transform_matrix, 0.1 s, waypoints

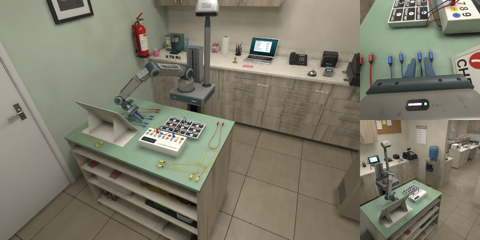R 590 -131 45, -8 76 -64, 99 10 0, 22. Base. Camera 1626 830 996, -70 -41 -58, -47 88 -6
matrix: -0.067 0.995 -0.076 0.590 0.636 0.102 0.765 -0.131 0.769 0.003 -0.640 0.045; gripper: 0.022
base: 0.000 0.000 0.000

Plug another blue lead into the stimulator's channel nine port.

matrix: -0.074 0.994 -0.078 0.588 0.637 0.107 0.763 -0.110 0.767 0.006 -0.641 0.032
base: 0.000 0.000 0.001
